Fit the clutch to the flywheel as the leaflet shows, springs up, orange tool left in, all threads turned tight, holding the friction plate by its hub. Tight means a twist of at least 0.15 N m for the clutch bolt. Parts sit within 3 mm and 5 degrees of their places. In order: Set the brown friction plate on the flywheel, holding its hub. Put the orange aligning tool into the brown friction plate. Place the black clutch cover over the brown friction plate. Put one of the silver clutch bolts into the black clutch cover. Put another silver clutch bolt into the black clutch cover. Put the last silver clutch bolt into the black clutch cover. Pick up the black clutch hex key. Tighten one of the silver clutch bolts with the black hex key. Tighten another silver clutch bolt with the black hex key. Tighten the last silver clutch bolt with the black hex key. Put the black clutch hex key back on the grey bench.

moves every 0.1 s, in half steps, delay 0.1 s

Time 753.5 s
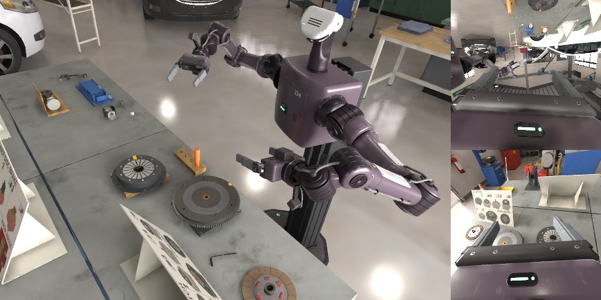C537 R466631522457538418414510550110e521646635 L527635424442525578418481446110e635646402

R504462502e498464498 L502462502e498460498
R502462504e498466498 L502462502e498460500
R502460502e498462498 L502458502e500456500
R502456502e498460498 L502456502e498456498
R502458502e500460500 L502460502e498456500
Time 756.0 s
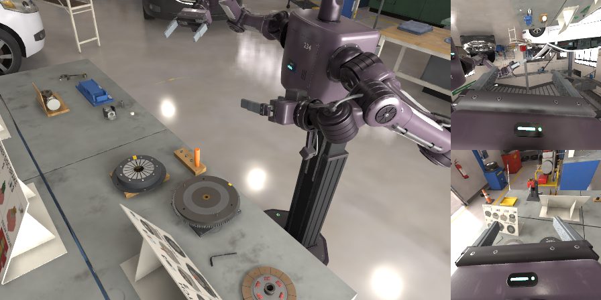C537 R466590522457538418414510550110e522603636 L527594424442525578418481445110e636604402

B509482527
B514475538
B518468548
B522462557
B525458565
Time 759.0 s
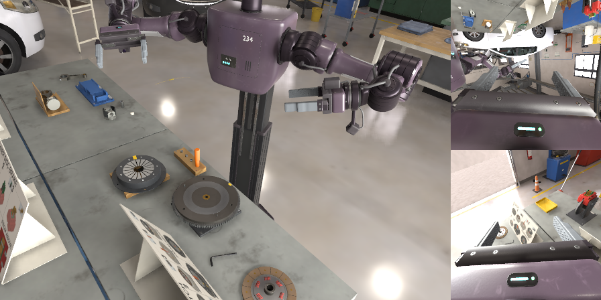C537 R433590462520538410402510482110e403602586 L544594427406525522473481405110e641604481

R499506508500500500460e507458535 L500508500500498498460
R497520514500500500460e519426556 L502524494502494496460
R494540520502500502460e534400573 L503542486504490494460
R494558526504498502460e541400564 L504560480505486490460
R491568531504498502473e538430545 L504576472505482486465
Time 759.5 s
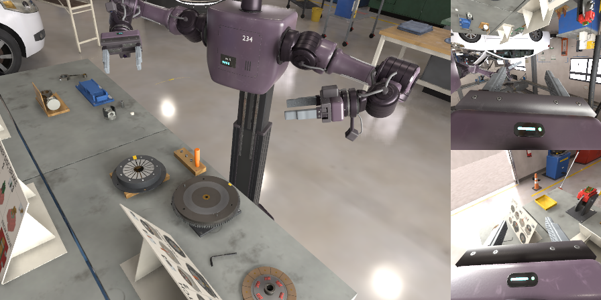C537 R432597464520540411402509483071e408584599 L544601425406528517478485404072e641605481

R489582535504498502500e531454533 L505590466507478485500
R485592537506498502500e524466522 L503600462507474485500
R485598539506500504500 L503602462507472487500
R487600539506500504500 L505602462507472487500
R489598539508498505500 L507604460507472487500
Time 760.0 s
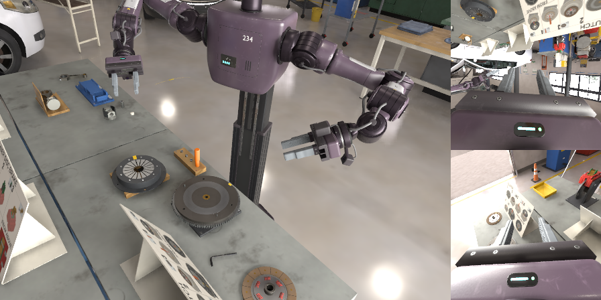C537 R429621474519545413402507482051e416570608 L545628414408540499498493400044e642609485

R489598541508498503500 L507604460507472487500
R487596539506498502500 L507602462507470487500
R491596539506498504500 L507602462507470489500
R504590543508498505500 L507602460507470491500
R518582544508498503500 L507600460505470490500
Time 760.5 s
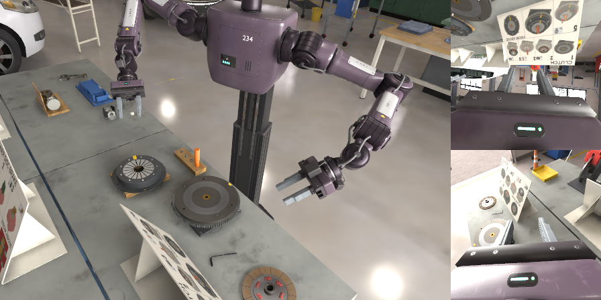C537 R427646483519551416402505480051e415570606 L546655404416551480522499402044e641609485

R536572543506498502500 L509596463505470490500e488504475
R547564542506500504500 L511592463503470492500e481540484
R558560545508500505500 L509594463502470494500
R570560548508498503500 L507596462502470494500
R574560550506498502500 L505594466502474494500
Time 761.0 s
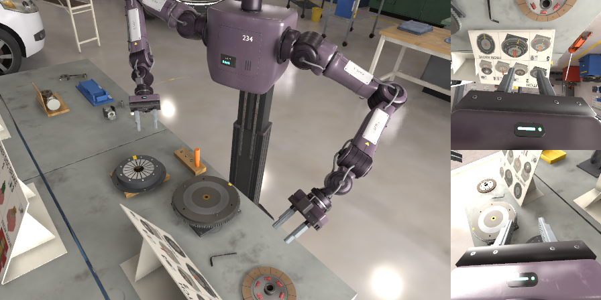C537 R439668496518558420402503479051e412573603 L548685392430559459551501414044e637616480

R572558550506498504500 L504588472502480496500
R572560550506498504500 L502578476500486498500
R572560548508498503500 L502568480500492498500
R572560548508498503500 L503562486500496498500
R572558548506498502500 L503556488
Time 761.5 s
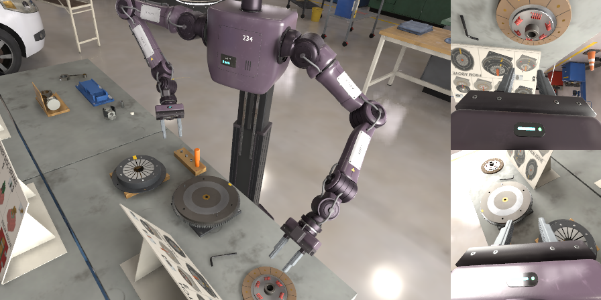C537 R460685508518563424403501478051e408588599 L549708384438562451562500422044e627633479

R568558550506498502500 L503540492
R564554550506498502500 L500524496
R550548546 L500510500
R537542539 L500502502
R524530530
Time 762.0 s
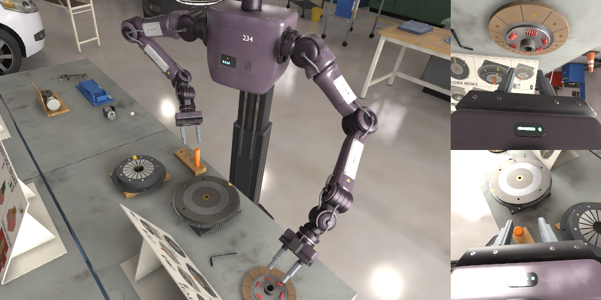C537 R476699520518567428403500476051e409609599 L549717383438561451562500422044e621639478

R514518519 L500498502
R507508509
R502502504
hold
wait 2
R500498502500500502500
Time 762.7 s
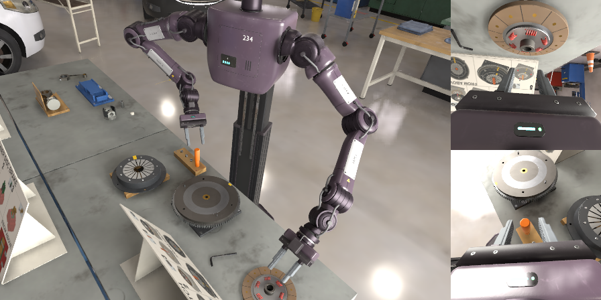C537 R480704524518566427403500476051e411614600 L549717382438562451562500422044e621639478

hold
L502496504
hold
hold
hold
L496508500
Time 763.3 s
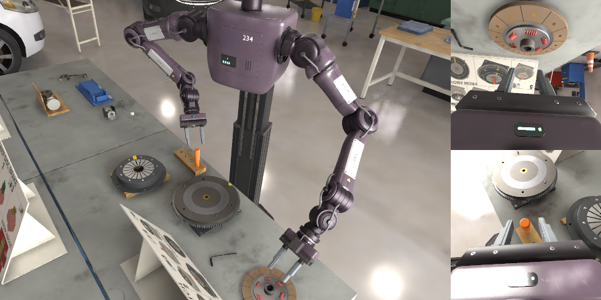C537 R480703524517567428403499476051e412615600 L550716383438562451563500422044e621638478

L492518497
R500500502 L487532491
L485542487
L485544491
L490538495
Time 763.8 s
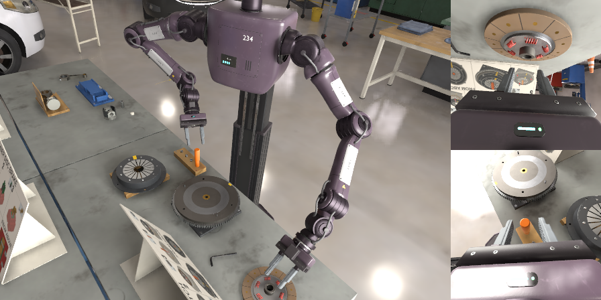C537 R480703524517567428403499476051e412615600 L547724381438562451562500422044e615642475

L496528500
L500522502
L502514502
L500508504
L500502502
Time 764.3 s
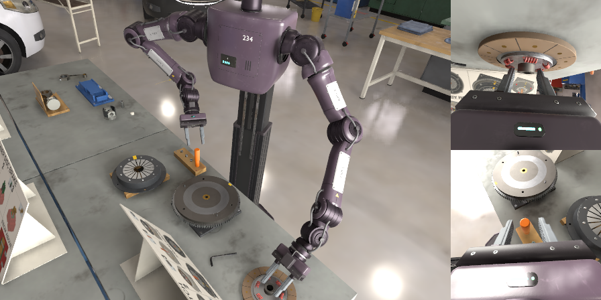C537 R480703524517567428403499476051e412615600 L546732380438562451562500422044e609645473

L502500500500498500500
hold
L500498502500500500460
L500498502500500500460
L500498502500500500460
hold
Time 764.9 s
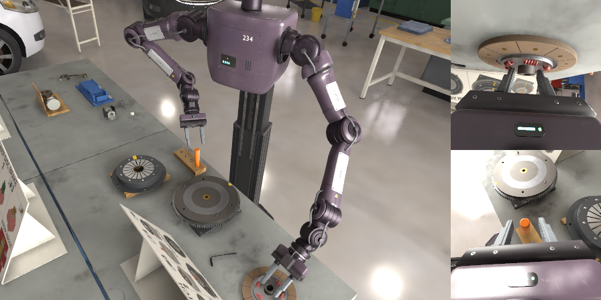C537 R480704524517567428403499476051e412615600 L546732380439562451563500422044e608646473

L500498502500500500463
hold
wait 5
L500484502500504500500
L498466506500506500500e516492505
L489444517498508502500
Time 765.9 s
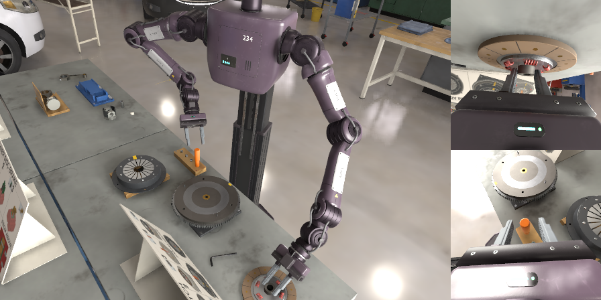C537 R480704524517567428403499476051e412615600 L546732380438562452562500421034e609645473

L477432540498512502500
L465424555498512502500
L458426567498512502500
L452436572500512502500
L450446574500512502500
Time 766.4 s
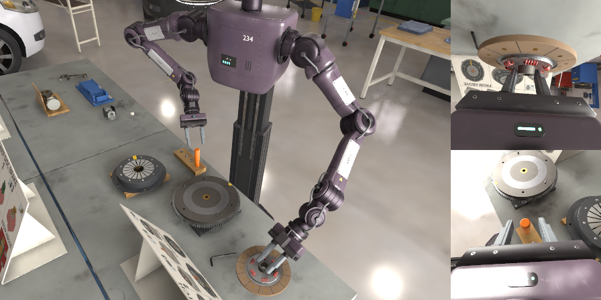C537 R480703524517567428403499476051e412615600 L540717389434562457555500417034e621639479

L447460576498514502500
L445474582500514502500
L445486586500512502500
L444492590500512502500e500514520
L442496591500512502500
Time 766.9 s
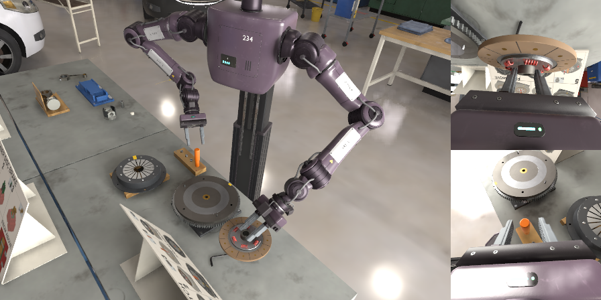C537 R480704524517567428403499476051e412615600 L525707413429562466544500410034e627635483

L442496591500512500500
L442496589500512500500
L442496589500512502500
L444498590500514502500
L444498590500514502500
